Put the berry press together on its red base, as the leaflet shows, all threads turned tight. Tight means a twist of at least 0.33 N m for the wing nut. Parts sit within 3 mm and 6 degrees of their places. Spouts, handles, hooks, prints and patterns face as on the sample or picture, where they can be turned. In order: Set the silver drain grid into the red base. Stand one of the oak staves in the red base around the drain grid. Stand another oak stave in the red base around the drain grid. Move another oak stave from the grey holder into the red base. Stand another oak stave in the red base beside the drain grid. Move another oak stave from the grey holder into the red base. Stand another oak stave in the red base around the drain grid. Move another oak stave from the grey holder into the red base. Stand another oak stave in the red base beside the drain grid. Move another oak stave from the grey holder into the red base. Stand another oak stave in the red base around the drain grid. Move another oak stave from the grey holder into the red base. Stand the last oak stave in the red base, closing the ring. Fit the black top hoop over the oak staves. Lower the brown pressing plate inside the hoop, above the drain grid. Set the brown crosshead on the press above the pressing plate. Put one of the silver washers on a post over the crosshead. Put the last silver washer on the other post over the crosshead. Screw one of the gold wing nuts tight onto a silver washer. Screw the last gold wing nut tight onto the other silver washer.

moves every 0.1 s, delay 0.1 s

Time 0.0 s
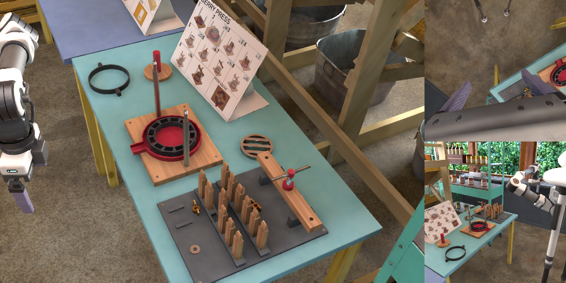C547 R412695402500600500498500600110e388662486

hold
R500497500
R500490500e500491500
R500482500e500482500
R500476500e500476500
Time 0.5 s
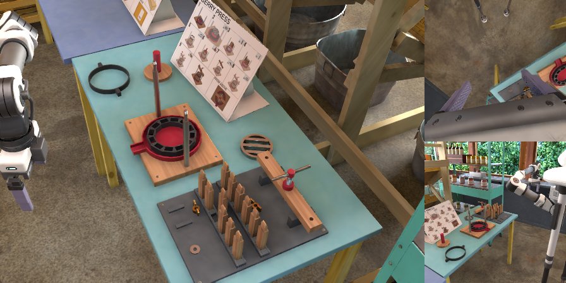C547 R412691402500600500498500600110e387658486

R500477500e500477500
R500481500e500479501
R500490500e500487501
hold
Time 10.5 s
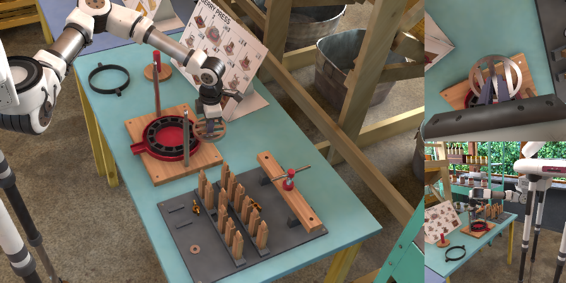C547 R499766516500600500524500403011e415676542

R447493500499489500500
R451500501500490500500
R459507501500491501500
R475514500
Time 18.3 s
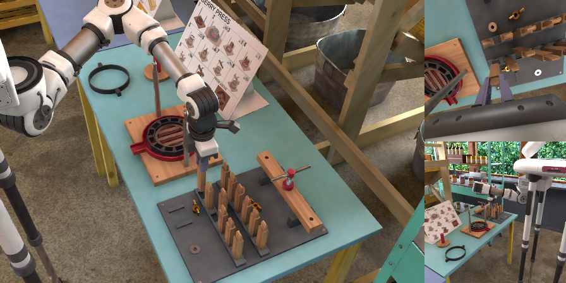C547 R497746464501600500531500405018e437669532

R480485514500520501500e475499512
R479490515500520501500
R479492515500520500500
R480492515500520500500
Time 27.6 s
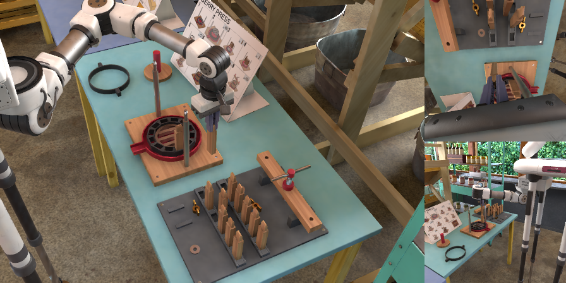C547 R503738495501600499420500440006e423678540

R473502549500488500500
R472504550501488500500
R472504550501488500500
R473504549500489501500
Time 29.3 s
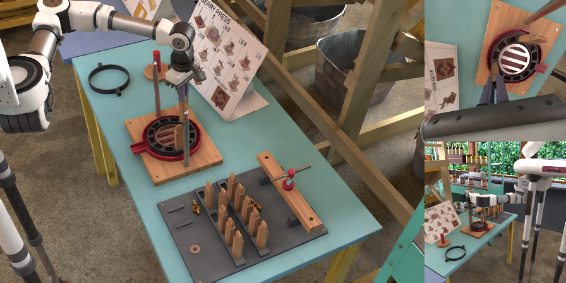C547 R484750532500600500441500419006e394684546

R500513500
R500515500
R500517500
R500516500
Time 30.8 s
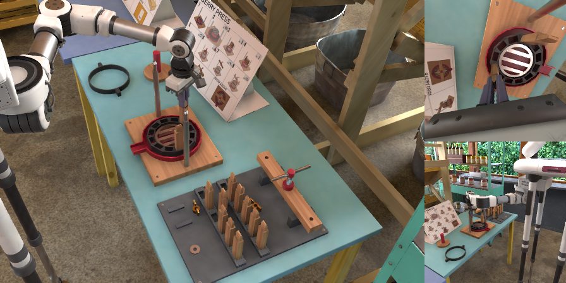C547 R484755532500600500441500419006e395686546

hold
hold
R500494500e499501500
R500485500
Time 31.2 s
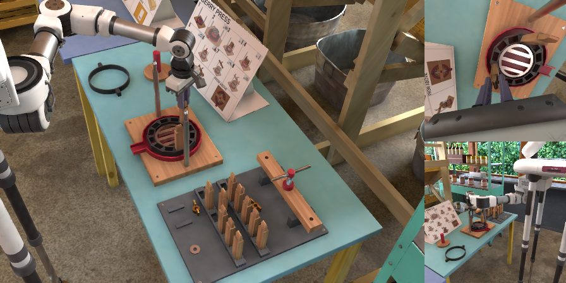C547 R484755532500600500441500419016e394686546

R502477496500501500503
R505471490500502500500
R512473478500505500500
R520480465500508500500
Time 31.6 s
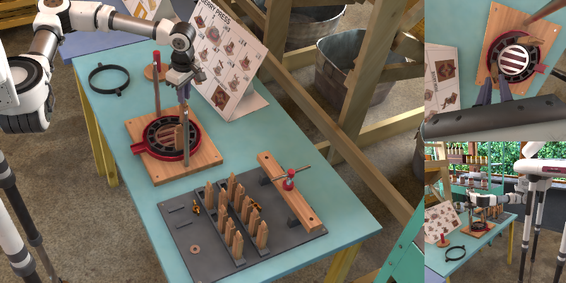C547 R485745529501600500439500420016e397681545

R525485456500509500500
R526488453500509500500
R526489452500510500500
R527492452500510500500
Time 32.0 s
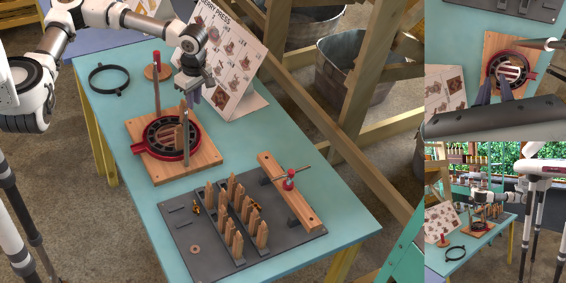C547 R495739510501600500430500429019e412678543

R527495451499510500500
R527498451499510500500
R526501451500510500500
R526505452500510500500
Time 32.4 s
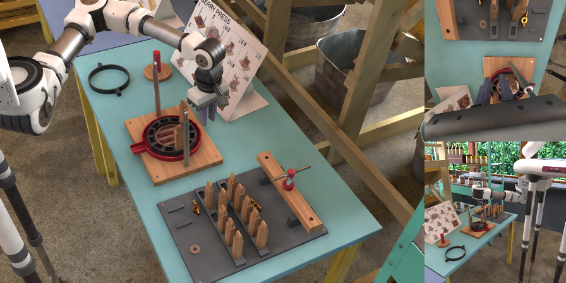C547 R505737490500600499420500440019e430677537

R527508452500510500500
R527510452500510500500
R525513455500510499500
R522517460499509499500e534515478
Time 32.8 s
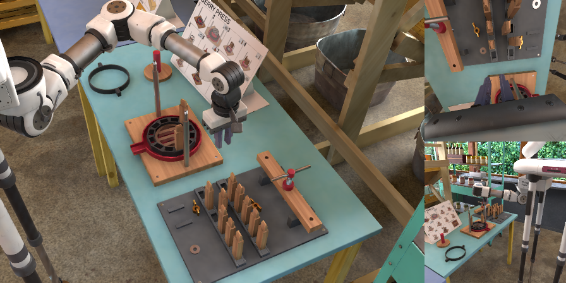C547 R515740470500600500412500452019e448679527

R516520471499506499500
R508522485500503500500
R502517497
R499509500
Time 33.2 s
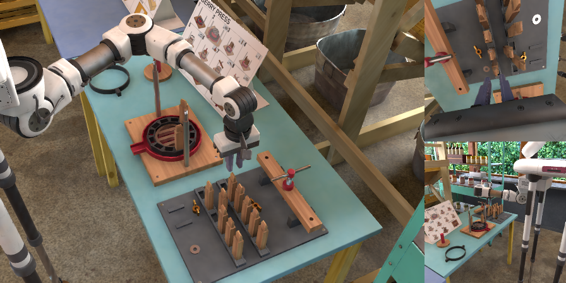C547 R520749459500600500409500459019e455684522

hold
hold
hold
R501506500
R501512500499499500500
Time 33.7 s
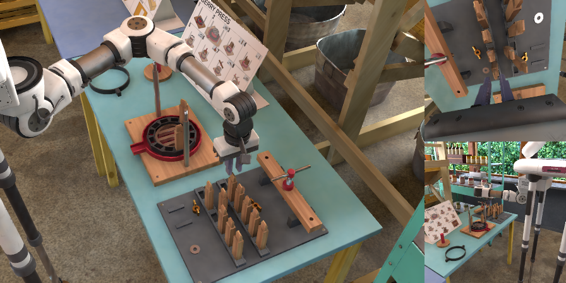C547 R520750460500600500409500459019e455685522

R500516500
R500516500
R500515500
R500513500
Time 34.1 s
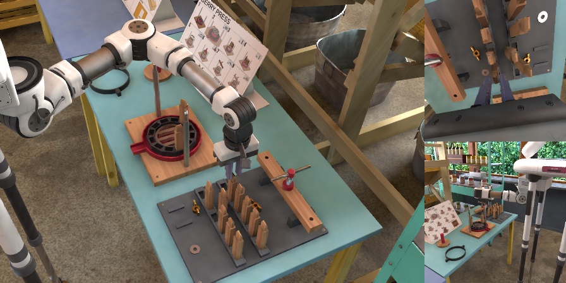C547 R520756459500600499409499458019e455688522

hold
R500502500
R500500500
R500500500500500499481
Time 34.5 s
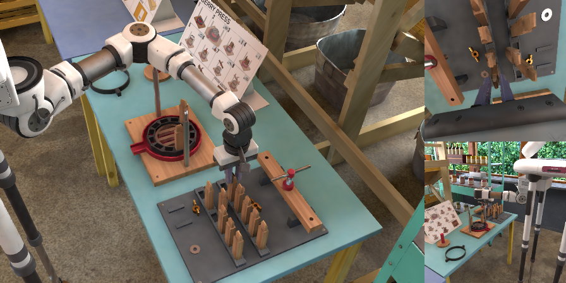C547 R520759460500600499409500458019e455689522

hold
hold
hold
hold
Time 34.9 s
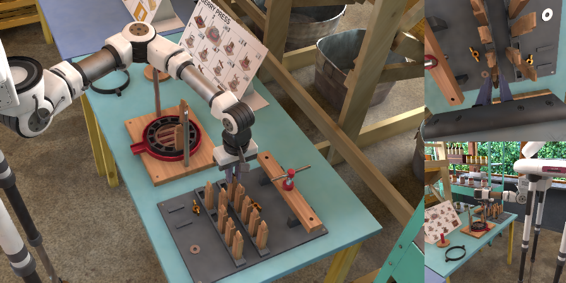C547 R520759460501600499409500458007e455689523

hold
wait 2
R500490500
R499479501
R496471508
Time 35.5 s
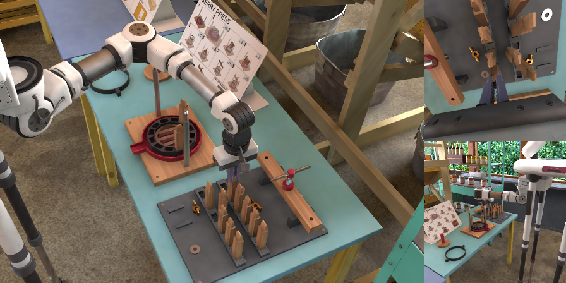C547 R520756460501600499409500458006e454687523

R491469517
R484472531
R478478543
R475482548500500501500
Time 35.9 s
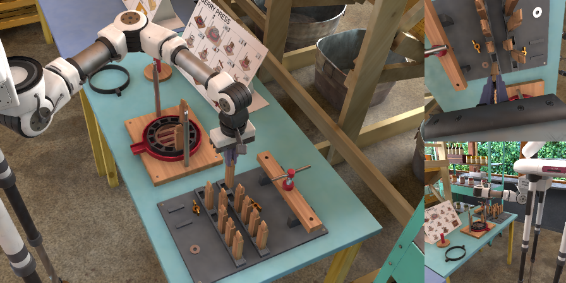C547 R516745469501600499409501458006e444681530

R475483549
R475486549
R474490550
R474495551
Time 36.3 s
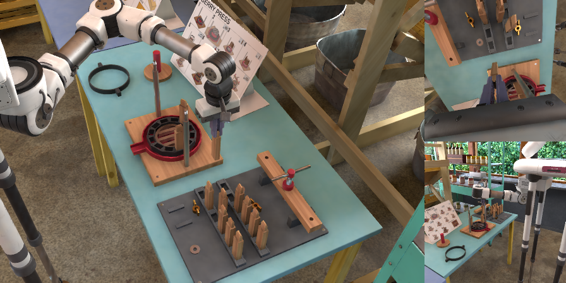C547 R506738489501600499409500458006e426678539

R474499552e457506513
R474503551e457508511
R474507550
R476512546501501500500
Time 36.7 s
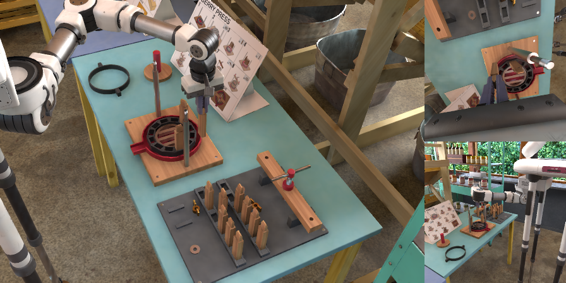C547 R496738511501600499409500458006e409680544

R480517540
R488521525
R495521510
R499514501
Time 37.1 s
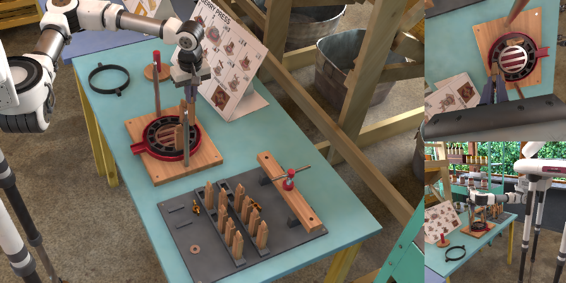C547 R490746525501600499409500459006e401684545

hold
hold
hold
R500503500499500500500
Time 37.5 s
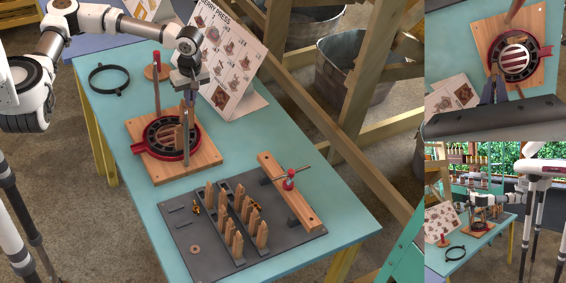C547 R489748525501600500409501459006e401685546

R500506500
R500509500
R500510500
R500513500
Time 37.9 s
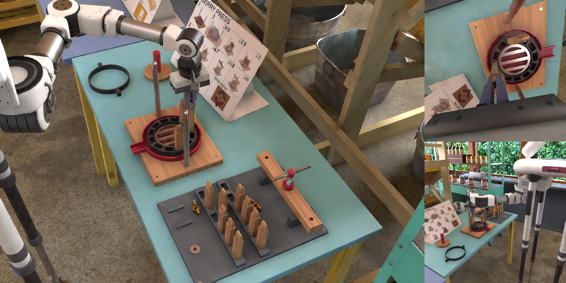C547 R489751525501600499409500459006e401687546

R500515500
R500516500
R500515500
R500512500
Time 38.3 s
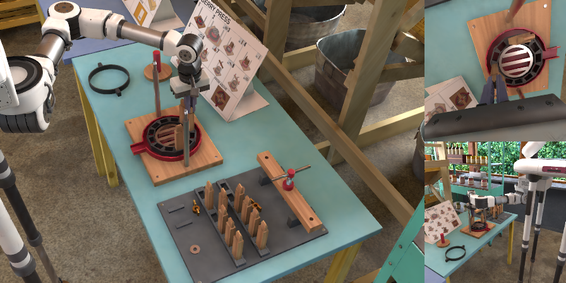C547 R489755525501600499409500459006e401689546

R500511500
R500507500
R500502500
R500501500
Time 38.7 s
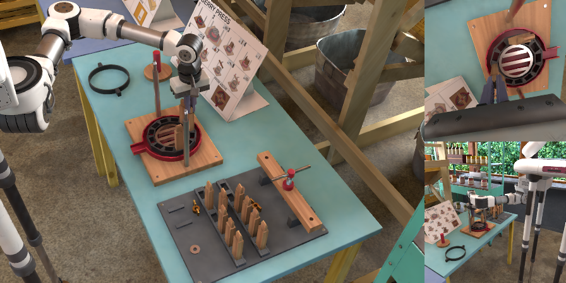C547 R489755525501600499409500459006e401688546

hold
hold
R500501500500500500510
hold
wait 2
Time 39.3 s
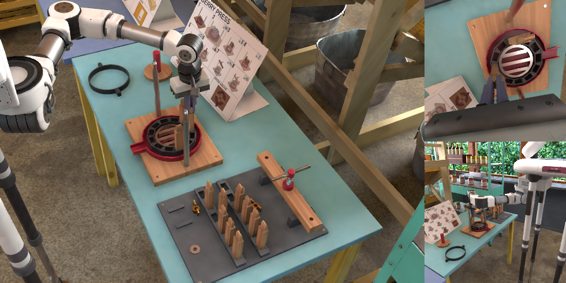C547 R489755525501600499409500459014e401688546

hold
hold
R500494500
R500486500
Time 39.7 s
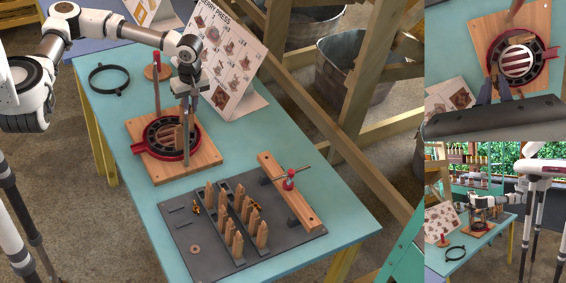C547 R489754525501600499409500459016e401688546

R502477498500500500503
R505471493
R512471483
R520475471
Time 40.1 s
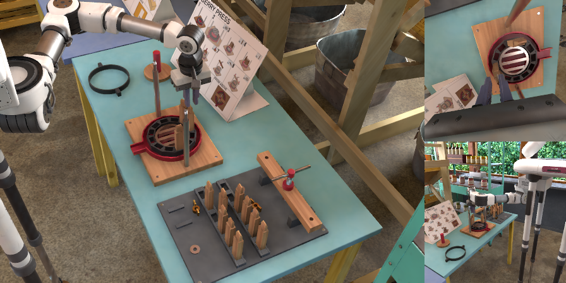C547 R491744522501600499409500459019e403683545

R525481460
R525485455
R521490452
R515495450
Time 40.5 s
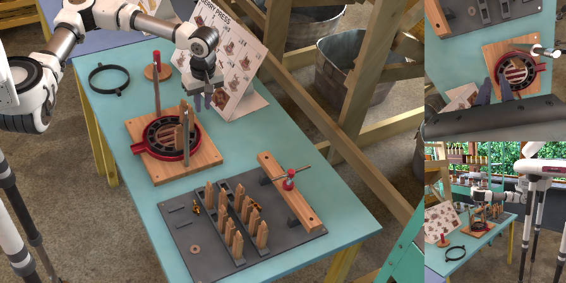C547 R501737504500600499409500459019e418678542

R510500448
R506505447500500500500e531502490
R504507447e531504489
R503508447
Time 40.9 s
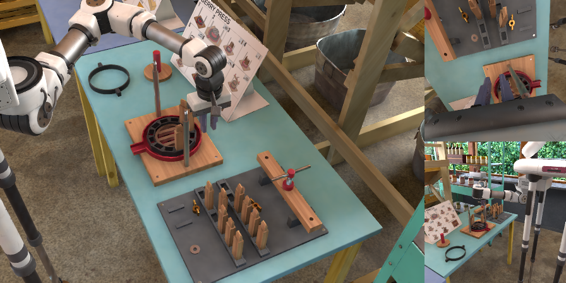C547 R503738482500600499409500459019e430678537

R503507447
R503507447
R503511450
R503516456
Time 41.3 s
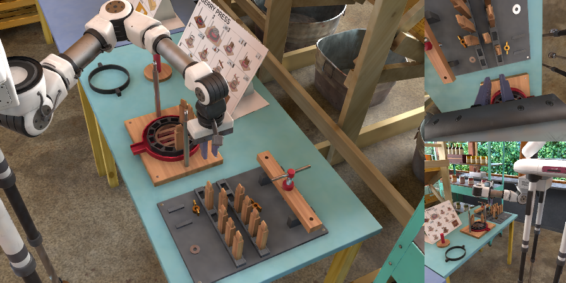C547 R503742460500600499409500459019e444678530

R502520469
R501520485
R500516496
hold
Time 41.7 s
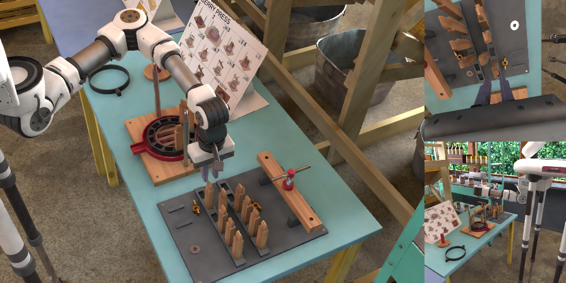C547 R504749452500600499409500459019e450682526

hold
hold
R501506501
R501513500500499500500
R500517500
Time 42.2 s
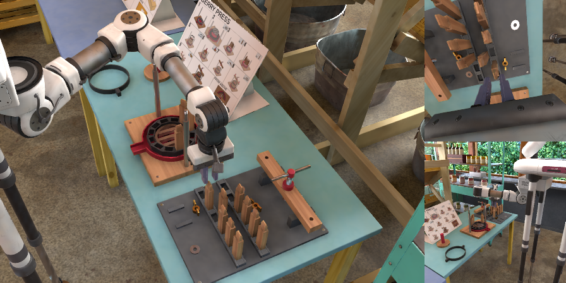C547 R504751452500600499409500459019e451683526

R500516500
R500514500
R500512500
R500507500
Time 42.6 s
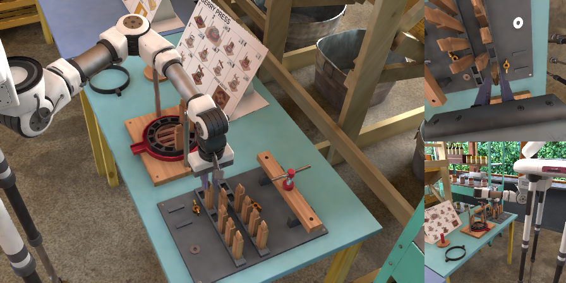C547 R504758452500600499409500458019e451686526

R500503500
hold
R500500500500500500481
hold
hold
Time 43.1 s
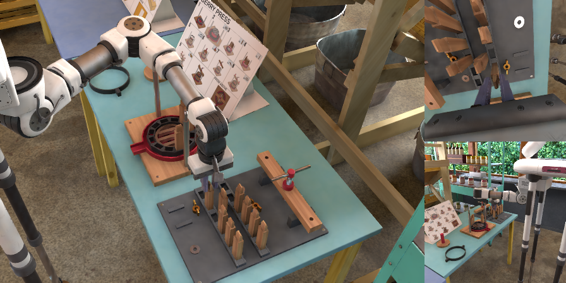C547 R504759452500600499409500458019e451687525

hold
hold
hold
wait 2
R500491500
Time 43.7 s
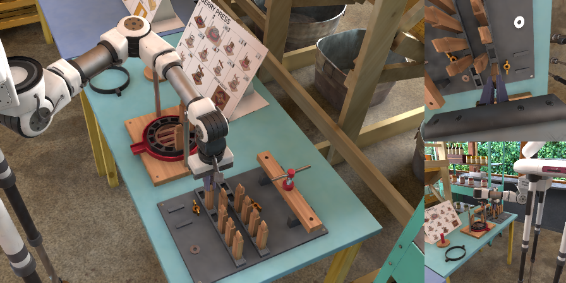C547 R504759452500600499409500458006e451687525

R500480501
R500472507501502500500
R500469515500504500500
R501473531500507500500
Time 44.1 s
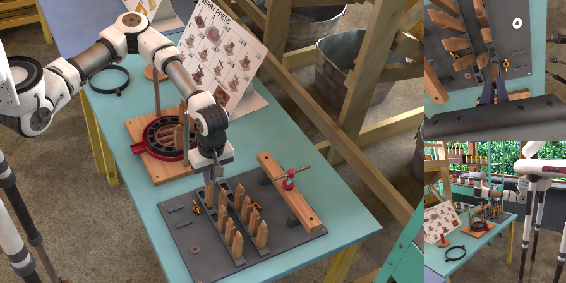C547 R504751454500600500408500460006e449681527

R501478544500510500500e472493517
R501481551500511500500e469497518
R499482552500511500500
R496486553500512501500
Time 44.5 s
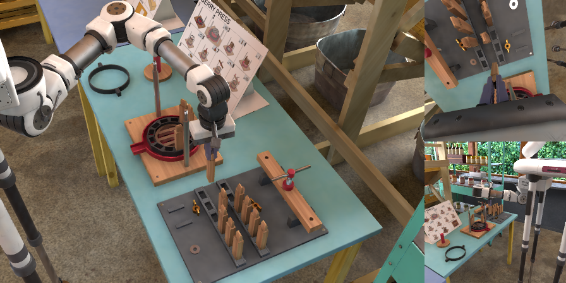C547 R505741471501600499404500473006e436679535

R492490553501512500500
R486495553501512500500
R482499552500512500500
R478503550500512500500
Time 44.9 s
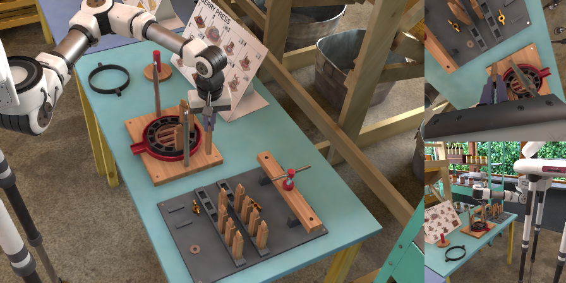C547 R501738494500600499401500490006e421679541

R476507548500512500500
R477513543501511500500
R481518536501509500500
R489521521500506500500
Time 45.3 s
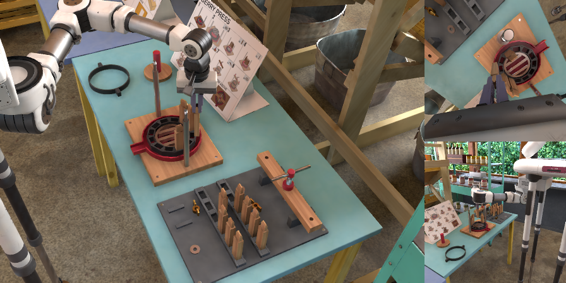C547 R493741513501600499400501506006e406682545

R495520508
R499512501
R500504500
hold
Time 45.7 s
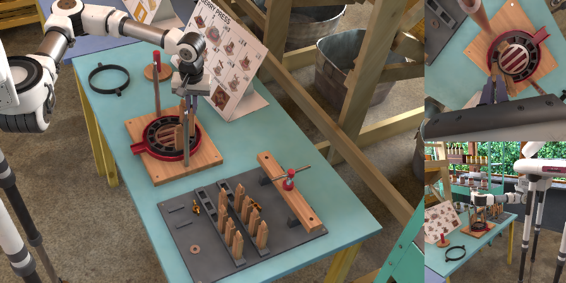C547 R491748517501600499400501510006e404685545

hold
R500503500500500501500
R500507500e503508500
R500509500e502507500
